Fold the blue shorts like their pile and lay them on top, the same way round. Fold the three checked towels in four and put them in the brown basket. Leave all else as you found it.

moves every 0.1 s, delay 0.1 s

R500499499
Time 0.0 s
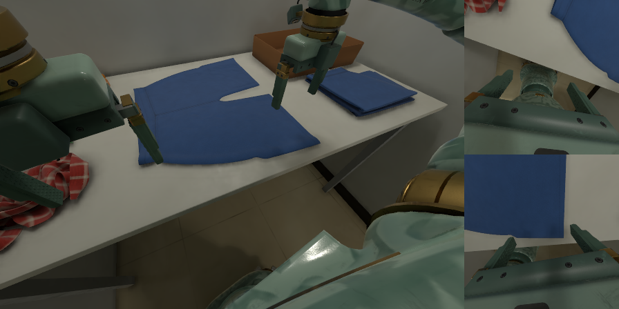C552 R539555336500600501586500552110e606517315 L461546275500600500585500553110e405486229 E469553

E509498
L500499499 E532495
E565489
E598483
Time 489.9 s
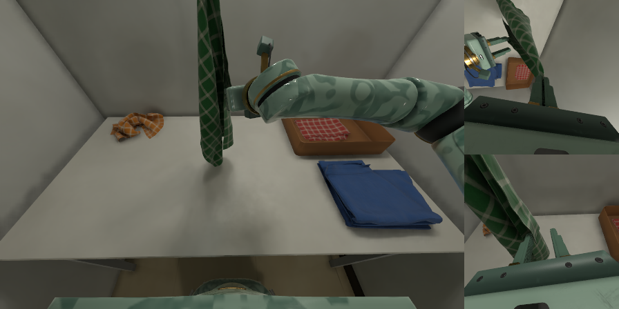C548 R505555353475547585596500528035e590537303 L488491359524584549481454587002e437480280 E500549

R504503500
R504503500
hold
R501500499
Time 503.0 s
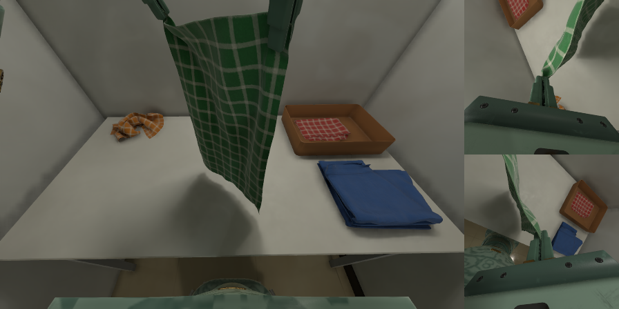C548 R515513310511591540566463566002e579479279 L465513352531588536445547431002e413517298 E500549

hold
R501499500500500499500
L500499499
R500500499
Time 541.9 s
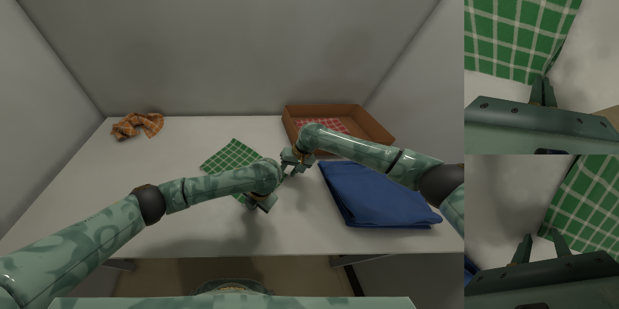C548 R558636344487599499401488510040e607566288 L519636308498600506576505435003e450589288 E500549

R499503499
R500503499
hold
R499503499500500500496
R498503499
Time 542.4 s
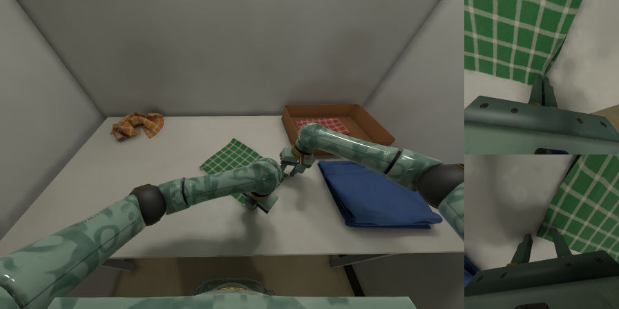C548 R557637344488599500401488510040e607566289 L519636308498600506576505435003e450589288 E500549

R496502500500500501497
hold
R496501500500499501495
R495501500
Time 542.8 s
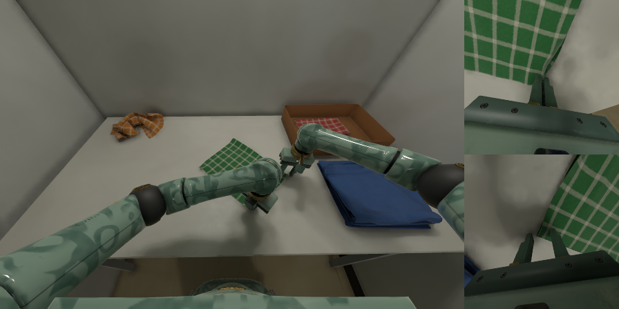C548 R557637344488599500401488510029e606566289 L519636308498600506576505435003e450589288 E500549

R496501500500500501496
R497502500
R497501500500500501497
R496501500
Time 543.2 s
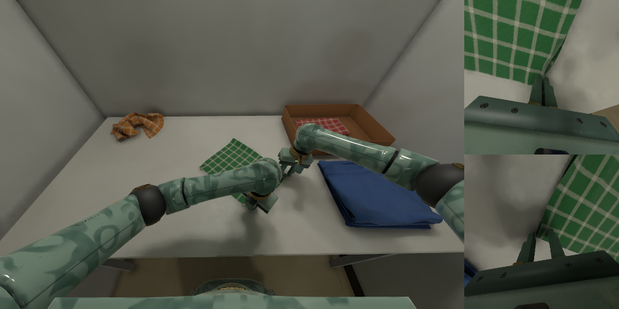C548 R556637345488599500401488510023e606567289 L519636308498600506576505435003e450589288 E500549

R496502500500499500495
R496502500
R497501500500500501496
R496501500
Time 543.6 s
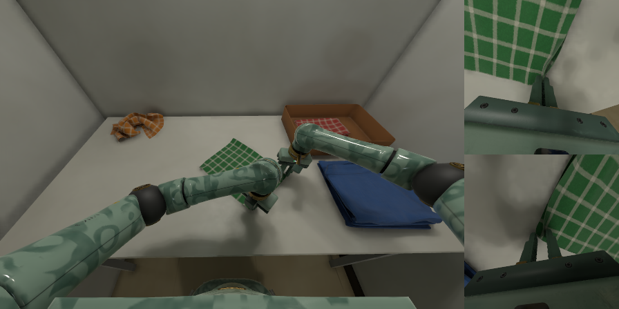C548 R555637345488599500401488509015e605567290 L519636308498600506576505435003e450589288 E500549

R497501500500500501496
R496501500
R496501500500500500497
hold
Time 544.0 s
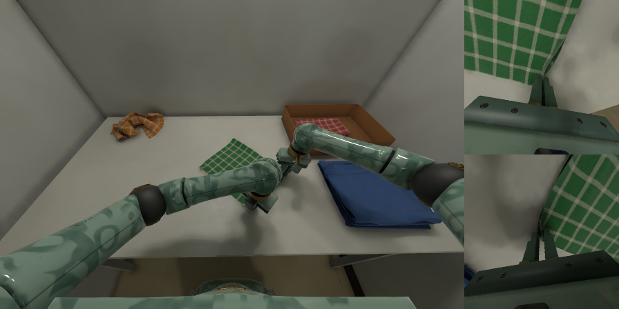C548 R554637345488599500401488510007e605567290 L519636308498600506576505435003e450589288 E500549

R498501500500500500497
R498502500
R498502500
R498502499
